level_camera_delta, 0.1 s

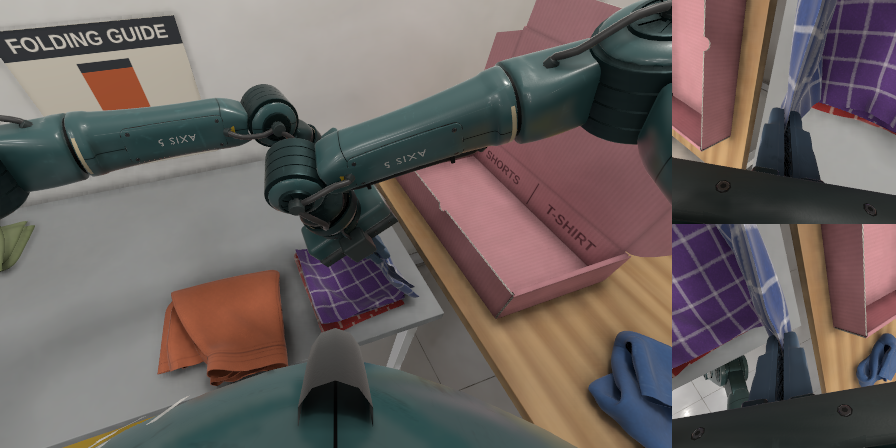R 64 390 293, 51 84 17, 80 -54 26, 3. L 20 387 411, 50 84 18, -80 54 -27, 3. Base. Head 0 48. Camera 1316, 0 74 67, 100 0 0

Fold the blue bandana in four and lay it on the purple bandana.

R483513494501500497501 L483514494501500497501 B500500500
